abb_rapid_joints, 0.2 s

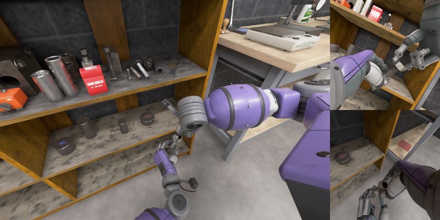R joints 85 72 -66 132 -136 92 -37, 449 -288 640, 19 31 -93, 21 -94 -27, 16, tips 17 26 124, 16 68 125, 6 45 63, -10 43 56. L joints 62 -6 -86 71 -72 -56 162, 460 -266 585, 48 -81 -33, -86 -37 -35, 13, tips 15 -32 124, 23 -59 125, 6 -60 125, -10 -43 56. Torso joints 199. Head -36 42. Camera 215 -49 1084, 60 -44 -67, -59 -81 0
T_ROB_R: MoveAbsJ [84.6,72.2,-66.3,132.0,-136.2,91.6,-36.7], vmax, fine, tool0;
T_ROB_R: g_MoveTo 15.6;
T_ROB_R: Set_thumb [16.9,26.1,123.8];
T_ROB_R: Set_index [15.6,67.9,125.2];
T_ROB_R: Set_middle [6.5,45.4,62.7];
T_ROB_R: Set_ring [-9.8,42.8,55.7];
T_ROB_L: MoveAbsJ [61.6,-5.6,-85.9,71.3,-71.6,-56.0,162.4], vmax, fine, tool0;
T_ROB_L: g_MoveTo 12.7;
T_ROB_L: Set_thumb [15.0,-31.6,123.8];
T_ROB_L: Set_index [23.0,-59.1,125.0];
T_ROB_L: Set_middle [5.6,-59.5,124.6];
T_ROB_L: Set_ring [-9.8,-43.2,56.0];
Set_torso [199.4];
Set_head [-36.2,42.1];

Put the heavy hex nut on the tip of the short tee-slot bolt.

T_ROB_R: MoveAbsJ [84.4,71.8,-66.4,131.8,-136.6,91.7,-36.6], vmax, fine, tool0;
T_ROB_R: g_MoveTo 0.5;
T_ROB_R: Set_thumb [18.5,43.2,119.1];
T_ROB_R: Set_index [17.8,50.3,120.4];
T_ROB_R: Set_middle [6.5,45.4,62.6];
T_ROB_R: Set_ring [-9.8,42.9,55.6];
T_ROB_L: MoveAbsJ [61.6,-5.5,-85.9,71.5,-71.6,-56.1,162.2], vmax, fine, tool0;
T_ROB_L: g_MoveTo 0.0;
T_ROB_L: Set_thumb [16.9,-56.2,114.8];
T_ROB_L: Set_index [21.8,-46.9,120.4];
T_ROB_L: Set_middle [5.5,-49.0,120.1];
